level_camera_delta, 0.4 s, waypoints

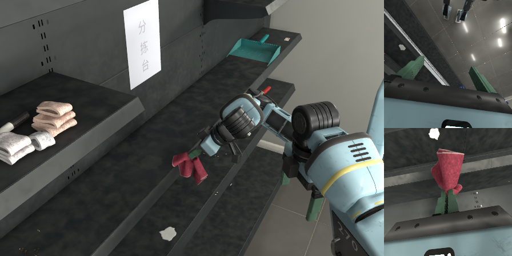R 8 719 937, -61 74 28, -41 0 -91, 4. L 248 603 627, 0 100 0, 27 0 -96, 110. Camera 1949, 0 55 83, 100 -1 0

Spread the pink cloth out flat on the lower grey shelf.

R508508495500500500499 L500500500
